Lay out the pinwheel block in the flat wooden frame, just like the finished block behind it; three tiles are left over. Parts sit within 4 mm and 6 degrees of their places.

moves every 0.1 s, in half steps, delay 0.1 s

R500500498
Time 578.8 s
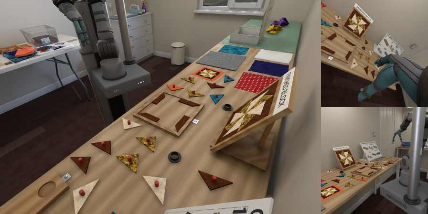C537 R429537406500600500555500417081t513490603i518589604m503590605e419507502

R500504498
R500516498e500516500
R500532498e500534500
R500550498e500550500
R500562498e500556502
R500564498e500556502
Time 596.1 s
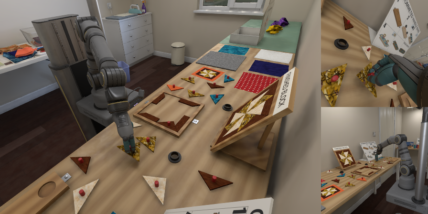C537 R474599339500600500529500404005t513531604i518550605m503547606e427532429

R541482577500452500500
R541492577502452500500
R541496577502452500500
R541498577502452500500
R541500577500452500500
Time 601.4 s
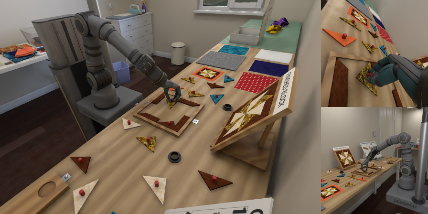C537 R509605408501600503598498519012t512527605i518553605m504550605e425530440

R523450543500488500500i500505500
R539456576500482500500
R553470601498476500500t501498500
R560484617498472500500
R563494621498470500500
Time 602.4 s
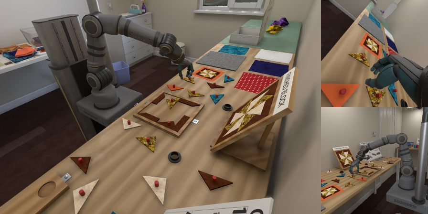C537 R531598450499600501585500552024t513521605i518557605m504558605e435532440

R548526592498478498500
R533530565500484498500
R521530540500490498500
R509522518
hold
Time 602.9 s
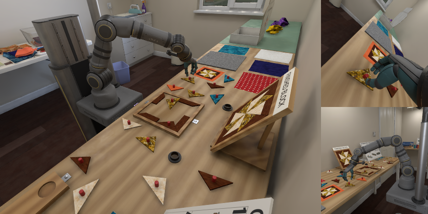C537 R538604463500600500579500561024t513521605i518557605m504558605e443535440

hold
hold
hold
R500510498t500506500i500496500m500495500
R500522498500498500500
R500528498t500506500i500496500m500495500
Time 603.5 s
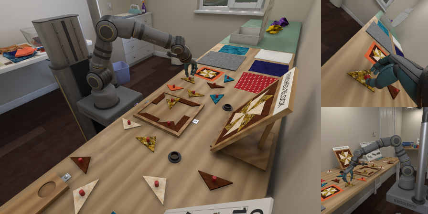C537 R538606464500600500579500562017t513525605i518555605m504554605e445536439

R500524498t500505500i500495500m500495500
R498514498t500505500m500495500
R498506498i500495500m500495500
Rt500502500i500499500m500499500
R500500498t500504498i500497499m500500499
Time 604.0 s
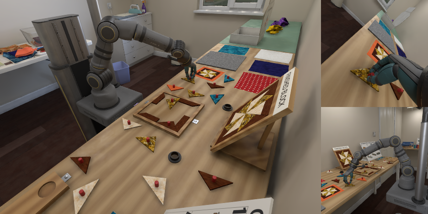C537 R538609464500600500578500562007t513530605i518550606m504549605e446536439

hold
R500498498t500506498i500496499m500498499
R498486498t500505499
R497472495502502500500
R491454482502508500500
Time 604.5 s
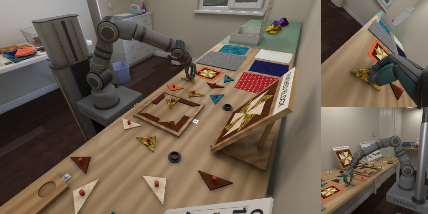C537 R538608464500600500578500562006t513531604i518550605m504548605e445536439

R484444465500518500500
R474444440500528500500
R465454423500538500500
R459468411500542500500
R458482407500544500500
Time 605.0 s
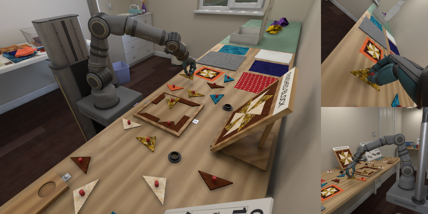C537 R533598452500600500589500545006t513531605i518550605m504548605e435532441

R458492407500546502500
R458496405500546502500
R458498405500546500500
R458498405500544500500
R458498407500544500500
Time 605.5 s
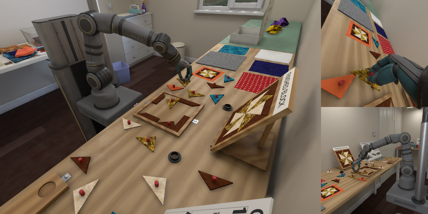C537 R524597432500600500599500513006t513531605i518550605m504548605e425530444

R458500407500546500500
R458500407500546500500
R458500405500546502500t502504499i499496499m500499500
R458498405500546502500
R458500405500546502500
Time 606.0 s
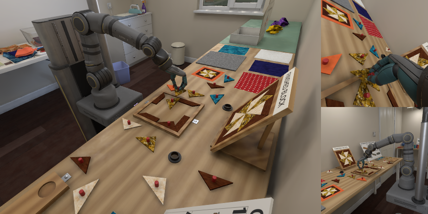C537 R515597412500600501598500479006t513531605i518550606m504548605e420529445

R458500407498544500500
R458500405498544500500
R458500407498544500500
R460502407500546500500
R463506416500542500500
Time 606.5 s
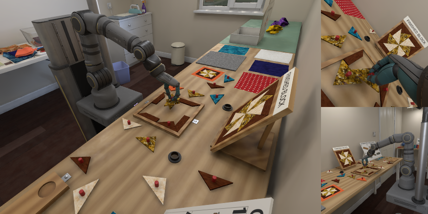C537 R508597394500600500588500452006t514531605i518550606m503548605e419529445

R469510425500536500500
R476516445500526500500
R484518463500518500500
R491514480
R496508489t500505499
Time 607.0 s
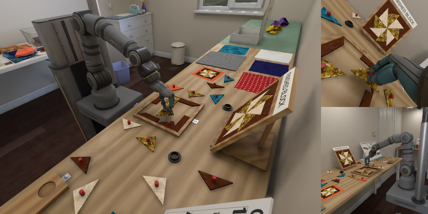C537 R502600381500600500575500433006t514531605i518550606m503548605e421529442

hold
hold
R500500500
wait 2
R502512502496500497500
R504526503495500493500
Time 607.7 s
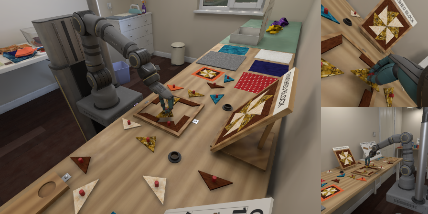C537 R502600381500600500574500433006t513531605i518550606m503548605e422529442

R504534503
R504532501
R502524500
R500516500498500500500
R496508499
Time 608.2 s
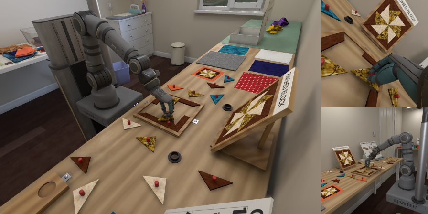C537 R502606381503600498574496433006t513531605i518550606m503548605e422529442

R494506497
R496504497
R498504498
hold
hold
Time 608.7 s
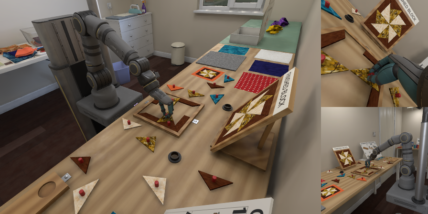C537 R502607381503600497574496433006t513531605i518550606m503548605e422529442

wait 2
Rt500502499i500498499
Rt500499500i500499500m500499500
R500498500i500501500m500501500
R500494500t500498500i500502500m500502500
R500484500t500498500i500503500m500503500
R497470495t500497500i500503500m500504500
R487454481500506500500t500491500i500508500m500508500
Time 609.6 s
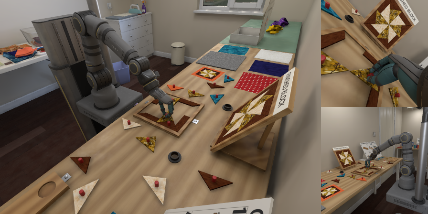C537 R502605381503600497574496433011t513528605i518553606m503551605e422529442

R470446462502514500500t500492500i500505500
R449452436502524500500
R431464412502530500500t500498500
R419480398502536502500
R416492393502538502500
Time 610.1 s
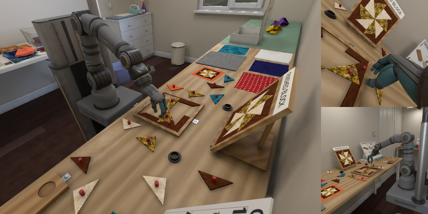C537 R493597370503600498565496424025t513521605i518558606m503558605e420529443

R414496391500540502500
R412498390500540502500
R412500390500540502500
R412502390502540500500
R414500391502540500500
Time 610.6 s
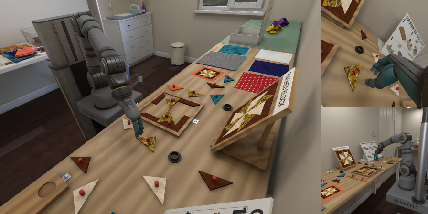C537 R473596345501600498537498407025t513521605i518558606m503558605e423530435

R412500390502540500500
R414500391500540502500
R414504391500540502500
R414510393500538502500
R415516395500538500500
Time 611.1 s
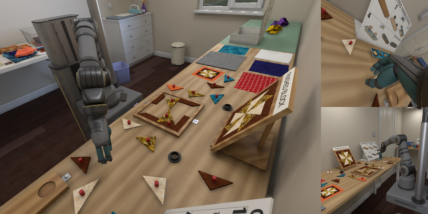C537 R455597321500600500509500400025t513521605i518558606m503558605e428535421

R424526405500534500500
R436532419500530500500e504540432
R456534443500520500500
R472532464500512500500
R487522483
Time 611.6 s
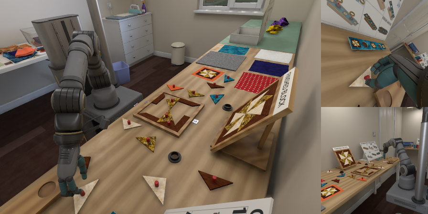C537 R442603306500600501490501401025t513521605i518558606m503558605e430542408

hold
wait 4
R502500500
hold
hold
R500512502500502500500t500507500i500493500m500495500
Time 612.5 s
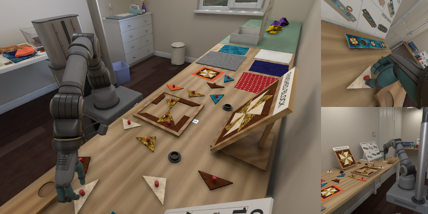C537 R442604305500600500489500401025t513521605i518558606m503558605e430543407

R498526502
R498530502t500507500i500493500m500495500
R500526500t500506499i500493499m500495500
Rt500505500m500495500
R502508500i500498500m500495500
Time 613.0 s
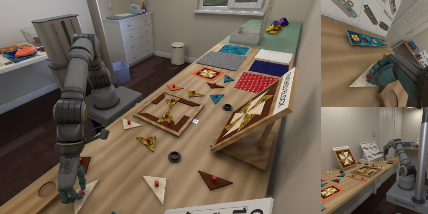C537 R442609305500600500488500401009t513529605i518549606m503551605e430543407

R500504500t500503499i499497499m500500499
Rt500504498
Rt500506498i500494499m500498499
R500498500i500495499
R500486500
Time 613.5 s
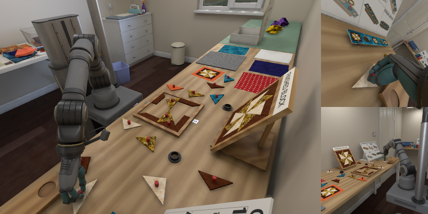C537 R442610305500600500488500401005t513531604i518546606m503550605e430544407

R502472502
R509452516500498500500
R520440534500494500500
R538438562500490500500
R551448587500488500500
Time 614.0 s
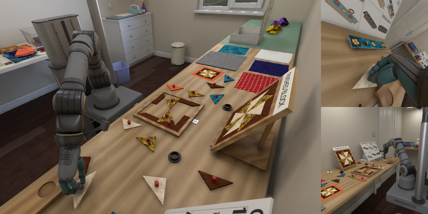C537 R443602309500600500490500401004t513531604i518545605m503550605e430541410

R562464605500486500500
R565480613500486500500
R568492616500486500500
R568496616502486500500
R568498616502484500500
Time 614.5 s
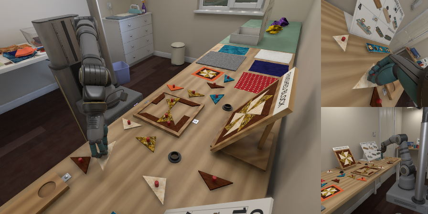C537 R456596331500600499500499400004t513531604i518545605m503550605e427532427

R566500616502484500500
R566500616502484500500
R569500614502484500500
R569500614502484500500i500499500m500496499
R569500614500484500500
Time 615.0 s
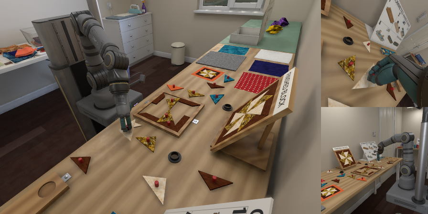C537 R470596356500600500511500401004t513531604i518545605m503550605e419529441

R566500616500484500500
R566500616502484500500
R566500616502486500500t500503499m501498498
R569502614502486500500i500500499m501498499
R569502614502484500500t500502500
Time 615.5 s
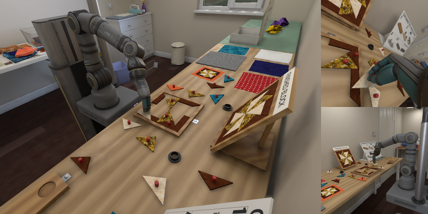C537 R484596381500600499522499403004t513531604i518545605m503550605e414529449

R567504612502484500500t500503499m500497499
R561508603502486500500t500504499i500499500m500496498
R551514589500488500500
R537520564
R525524541500494500500
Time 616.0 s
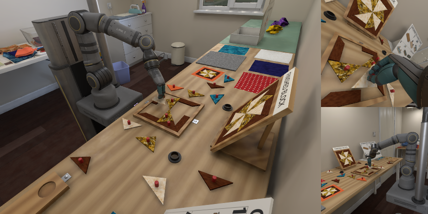C537 R498598404500600499533499405004t513531605i518546605m503549605e414529450

R513518521
hold
R502502500502500498500
R500500498
hold
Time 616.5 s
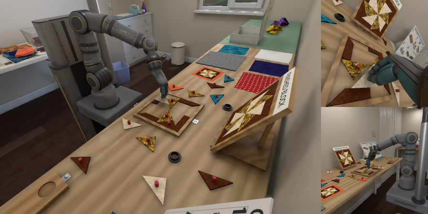C537 R499600407500600500534500406004t513531605i518546605m503549605e416529450

hold
hold
hold
R499500496
hold
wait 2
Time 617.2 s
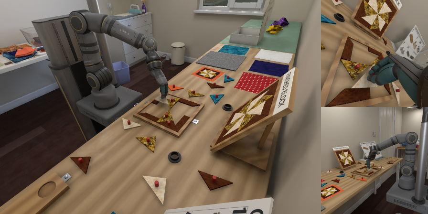C537 R499600407500600500534500406004t513531605i518546605m503549605e415529450

hold
R505512497498500502500
R507526495493502503500t499505499
R505534493
R503532492
R501524496
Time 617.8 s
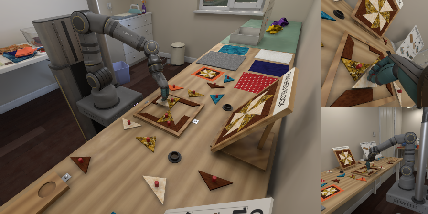C537 R500605406499600497533498406004t513531605i518546605m503550605e418529448

R500516500t499503499m500498500
R501508504
R502504509t499502499
R503504507
R502506502t499502499
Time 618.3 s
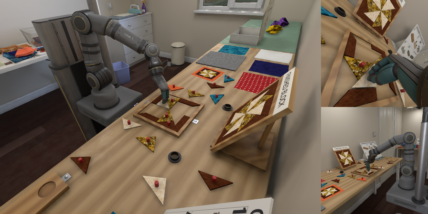C537 R500607407499600497533498406004t513531605i518546605m503550606e419529448

Ri499500500m500498499
hold
Rt500503499
Rt500504499i500499500m501497498
Rt500505499
hold
Rt500502500m500498500
R500498500t500499500i499500500m499500500
Ri500501500m499501500
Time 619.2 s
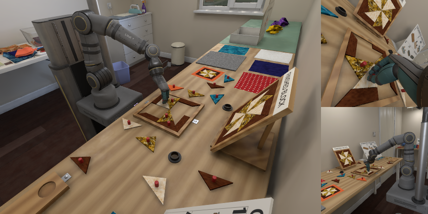C537 R500608407499600497533498406004t513531605i518546605m503550606e420529447

R500496498t500498500i500502500m500502500
R500490498t500498500i500503500m500503500
R500478498t500497500i500504500m500503500
R492464490500504500500t500492500i500510500m500508500
R476456473500512500500m500505500
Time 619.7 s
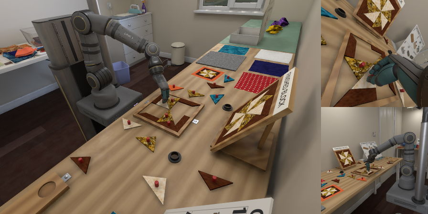C537 R500605407499600497533498406011t513528605i517549605m503553606e419529448

R454458449502522498500
R434470427502532498500
R419482412502538498500
R409494406502542500500
R405500407502542500500
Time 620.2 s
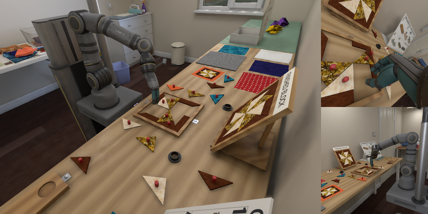C537 R489599394500600499514499401024t513521605i517557605m503558606e414529450

R402506411502542500500
R405512420500540500500
R411520433500534500500
R427526452500526500500
R448526472500518500500
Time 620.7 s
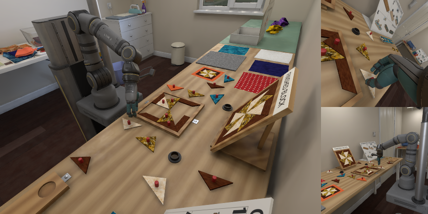C537 R468601376500600500484500401024t513521605i517557605m503558606e413529451

R468522486
R485514493
hold
R498502500
hold
